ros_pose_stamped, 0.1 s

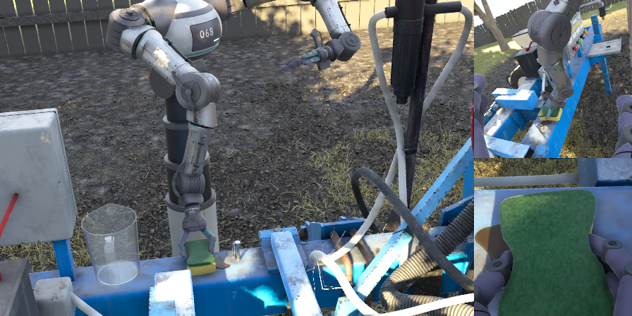R 317 -312 693, 50 -44 -74, -66 -75 1, 45, tips 0 -29 96, 8 26 97, -8 28 97. L 319 98 1041, -34 -94 -7, -84 33 -42, 83, tips 0 50 96, 8 -49 97, -8 -49 97. Camera 1101 -1107 1475, -57 70 -44, 79 61 -5
right_pose: {position: {x: 0.3174, y: -0.3116, z: 0.6932}, orientation: {x: 0.874, y: -0.327, z: 0.335, w: 0.129}}
right_gripper: {position: 0.0446}
right_thumb: {thumb_x: 0.0000, thumb_y: -0.0289, thumb_z: 0.0962}
right_index: {index_x: 0.0076, index_y: 0.0261, index_z: 0.0973}
right_middle: {middle_x: -0.0076, middle_y: 0.0278, middle_z: 0.0975}
left_pose: {position: {x: 0.3194, y: 0.0980, z: 1.0407}, orientation: {x: 0.280, y: -0.675, z: 0.505, w: 0.459}}
left_gripper: {position: 0.0832}
left_thumb: {thumb_x: 0.0000, thumb_y: 0.0500, thumb_z: 0.0960}
left_index: {index_x: 0.0076, index_y: -0.0494, index_z: 0.0967}
left_middle: {middle_x: -0.0076, middle_y: -0.0494, middle_z: 0.0967}

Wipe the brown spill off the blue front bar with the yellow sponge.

right_pose: {position: {x: 0.3328, y: -0.2968, z: 0.6929}, orientation: {x: 0.879, y: -0.317, z: 0.335, w: 0.119}}
right_gripper: {position: 0.0292}
right_thumb: {thumb_x: 0.0000, thumb_y: -0.0246, thumb_z: 0.0960}
right_index: {index_x: 0.0076, index_y: 0.0221, index_z: 0.0971}
right_middle: {middle_x: -0.0076, middle_y: 0.0220, middle_z: 0.0972}
left_pose: {position: {x: 0.3195, y: 0.0979, z: 1.0407}, orientation: {x: 0.280, y: -0.676, z: 0.505, w: 0.459}}
